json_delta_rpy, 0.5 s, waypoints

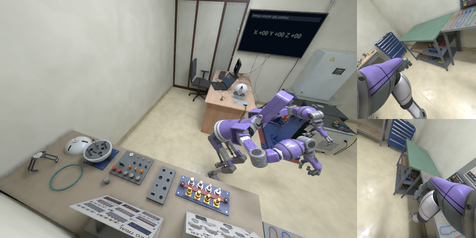R 532 -196 242, 0 1 -100, 100 0 0, 35, tips 15 22 124, 24 72 125, 6 72 125, -10 40 66. L 531 205 242, 0 0 -100, -100 0 0, 96, tips 15 36 107, 21 -130 107, 4 -130 108, -13 -131 105. Base. Camera 259 -1157 1000, -55 55 -63, 68 73 6

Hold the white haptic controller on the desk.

{"right": {"position": {"x": -1.0, "y": 0.3, "z": -0.1}, "rotation": {"roll": 0.1, "pitch": -0.1, "yaw": -0.5}, "thumb": {"thumb_x": -0.7, "thumb_y": -0.4, "thumb_z": 0.0}, "index": {"index_x": 0.0, "index_y": -0.1, "index_z": 0.0}, "middle": {"middle_x": 0.0, "middle_y": 0.1, "middle_z": 0.0}, "ring": {"ring_x": 0.0, "ring_y": 0.0, "ring_z": -0.2}}, "left": {"position": {"x": -0.4, "y": -0.4, "z": 0.4}, "rotation": {"roll": 0.1, "pitch": 0.0, "yaw": 0.0}, "thumb": {"thumb_x": -0.6, "thumb_y": 0.1, "thumb_z": -0.1}, "index": {"index_x": -0.2, "index_y": 0.1, "index_z": 0.3}, "middle": {"middle_x": -0.6, "middle_y": -0.1, "middle_z": -0.2}, "ring": {"ring_x": -0.1, "ring_y": -0.2, "ring_z": -0.1}}, "base": {"forward": -23.2, "left": 86.0, "turn_left": 17.8}}
